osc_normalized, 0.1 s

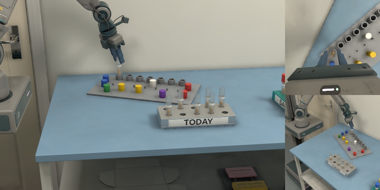R 529 304 948, 28 19 -94, 54 -84 -1, 32. Base. Camera 501 -1449 1492, 7 92 -38, 100 -8 -1

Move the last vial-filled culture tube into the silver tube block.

[0.000, 0.000, 0.000, 0.000, 0.000, 0.000, 0.69, 0.000, 0.000, 0.000]
